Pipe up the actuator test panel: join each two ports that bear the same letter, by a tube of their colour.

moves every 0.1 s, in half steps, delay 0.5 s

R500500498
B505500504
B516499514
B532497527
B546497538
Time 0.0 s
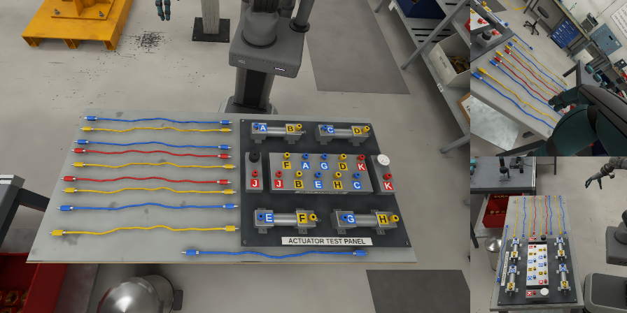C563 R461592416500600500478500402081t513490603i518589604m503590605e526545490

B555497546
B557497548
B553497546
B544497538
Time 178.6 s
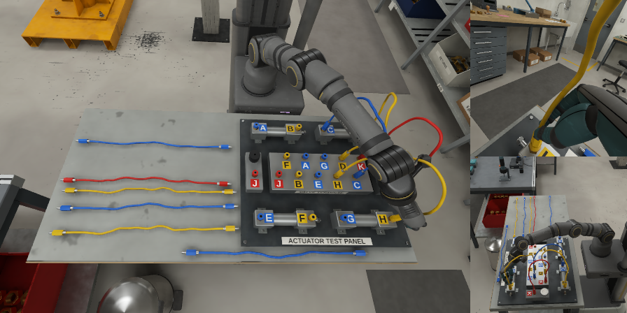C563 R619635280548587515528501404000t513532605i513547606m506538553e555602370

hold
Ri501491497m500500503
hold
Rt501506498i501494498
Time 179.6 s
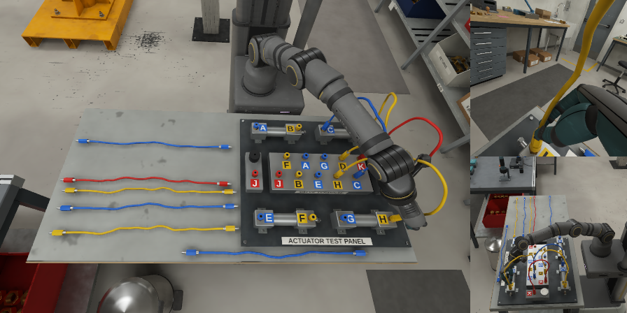C563 R619635280548587514528500404000t512532605i514548606m506537558e554601370

R496500500
R480506493496496504500
R455514486490488508500
R435522478483480515500
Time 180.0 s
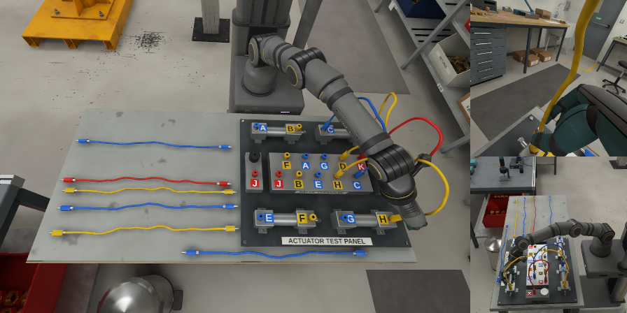C563 R619635281548587514528500404011t513523604i513556605m505537562e554601370

R423526479477472519500
R423520481473466523500
R425514485469460527500
R421504487469460527500
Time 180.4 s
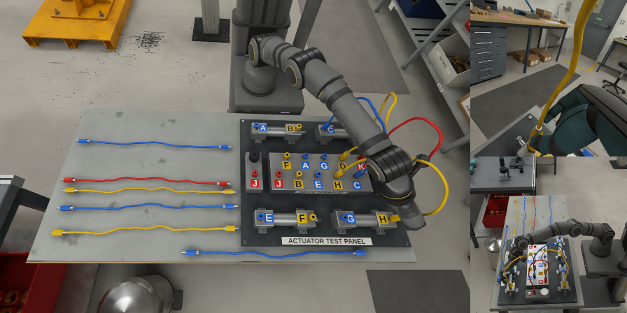C563 R616636279546588513530499405012t513522605i512556605m505537562e553601369

R416496491471464525500
R412488493477470521500
R414486495481474517500
R420488497486484513500
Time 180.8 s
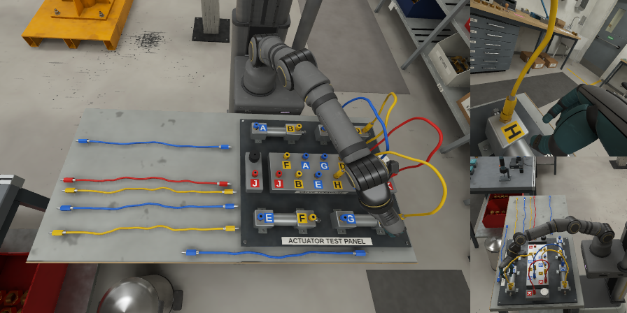C563 R603640276532595507549489413012t513522605i512556605m505537562e546601368

R422492499492496508500
R414496497496508512500
R402496494497520518500
R387494488495528526500
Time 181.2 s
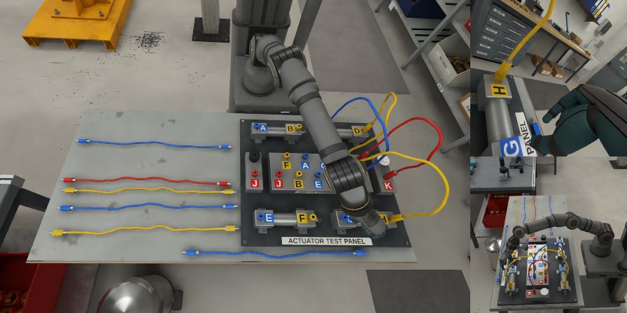C563 R588639274518598496567485427012t513522605i512556605m505537562e539598368

R379494486495532532500
R375494485495534536500
R375496485495536536500
R375498483493534536500
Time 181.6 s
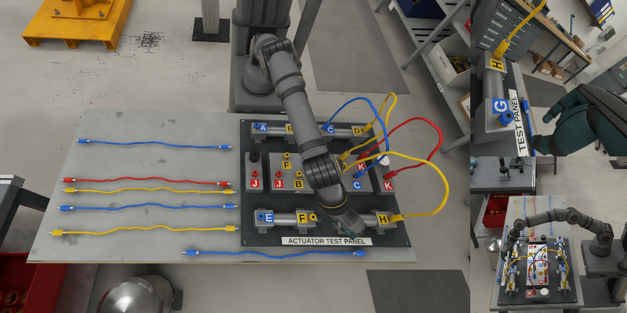C563 R572639273511599492567487427012t513522605i512556605m505537562e533594371

R373502483491534536500
R373508481491532538500
R375512481489532538500
R375520479489530536500
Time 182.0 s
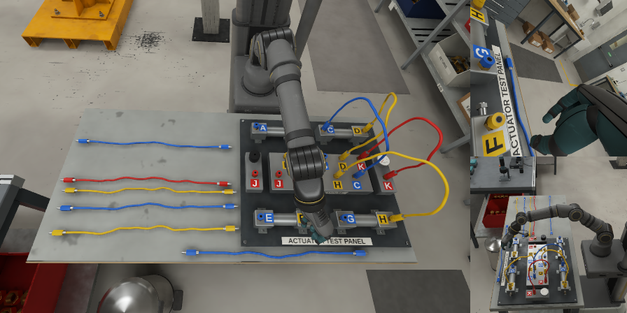C563 R550638270489599489552496415012t513522605i512556605m505537562e532590374

R375526477489530536500
R377532474491528536500
R383536474491526536500
R395538476493524532500
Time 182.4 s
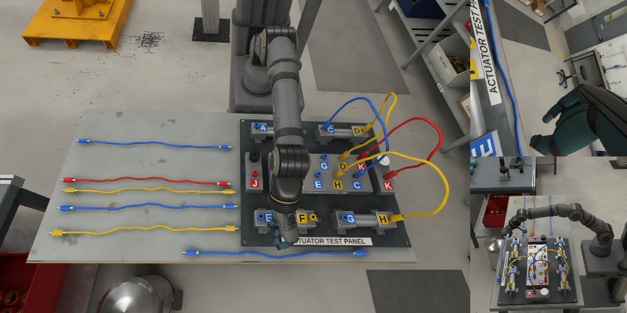C563 R527639267465593488534501406012t513522605i512556605m505537562e534590374

R407540479493520526500
R425540485495514520500
R442540490496510512500
R464528495
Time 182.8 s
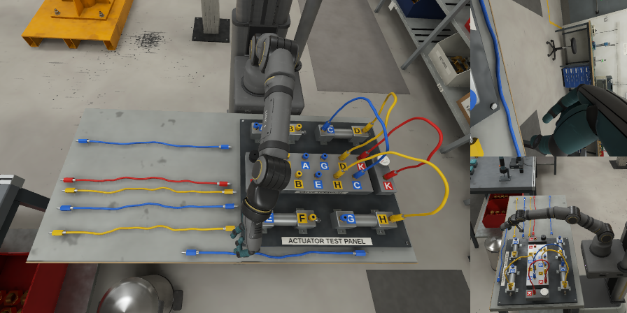C563 R505644263444582492517501401012t513522605i512556605m505537562e534596369

R482516499500502504500
R496504500
hold
hold
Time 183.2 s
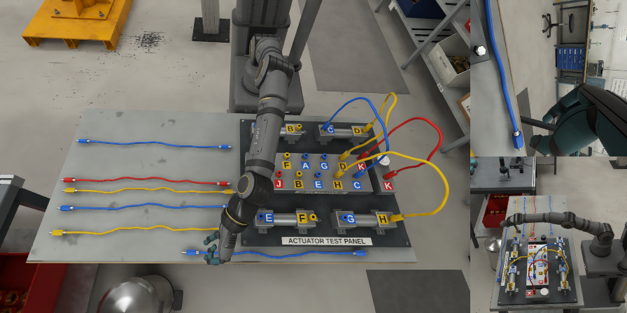C563 R490650260433574495507500400012t513522605i512556605m505537562e533606364

hold
hold
hold
hold
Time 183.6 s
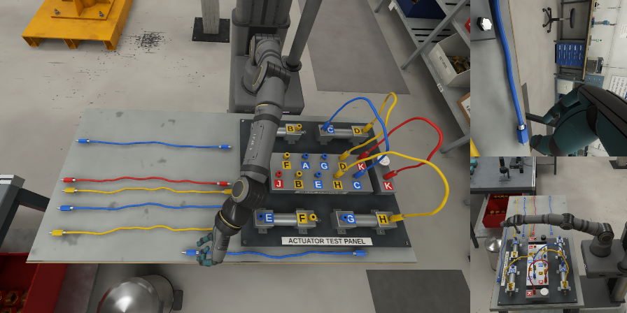C563 R488652259432573496506500400012t513522605i512556605m505537562e532608364

hold
R492510500
R484522501498502498500
R472536499
R466540499498502500500
R470534499498502500500
R478522499
hold
R494504500
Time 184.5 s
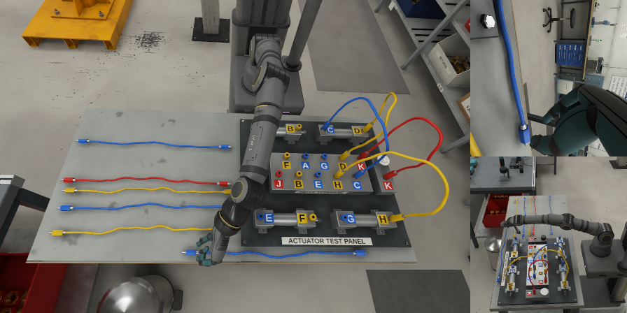C563 R486655259432573496505499400012t513522605i512556605m505537562e531609363

hold
Rt500503500i500498500
Rt500506500i500496500
hold
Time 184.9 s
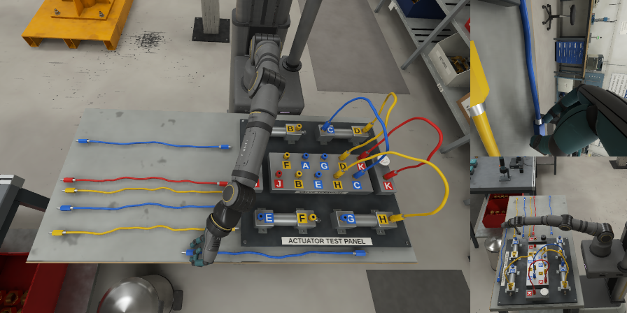C563 R482660259432573496504498400012t513522605i512556605m505537562e529613362

Rt500505500i500496500
Rt500505500i500496500
Rt500503500i501496500
Rt501506498i501495498
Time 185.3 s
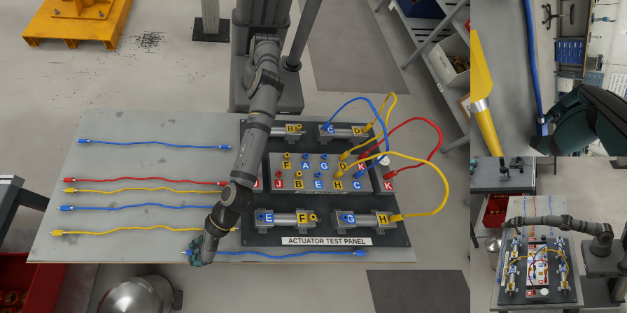C563 R481661259432573496504498400010t513523605i513556605m505537562e529613362

Rt502516494i503485494m500500498
Rt503525488i504476488m500500497
Rt503526488i504475488
R500498500t503526488m500500497
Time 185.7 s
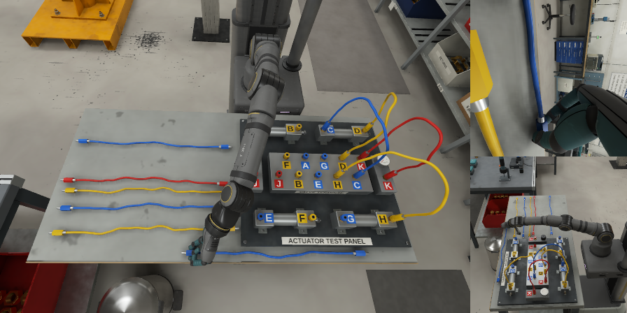C563 R481661259432573496504498400004t513528605i513552606m505537562e529613362

R500492500i504474487
R500480500t504525488m500500497
R498454500
R500430500
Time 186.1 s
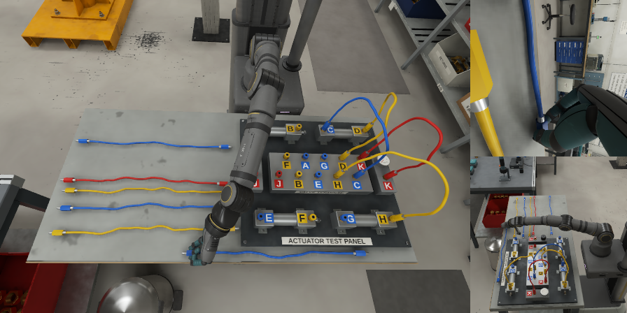C563 R481661259432573496504498400001t513531604i514551605m505537560e529613362

R500424500i505475488m500500498
R500436500
R498460500
R498480500m500500498
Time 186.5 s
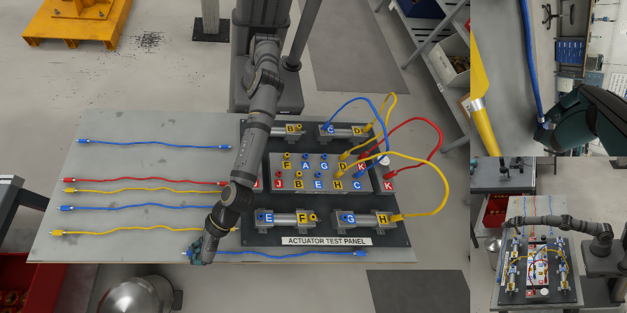C563 R481659259432573496504499400001t513530604i513550605m505537557e529612363

hold
hold
hold
B500498500
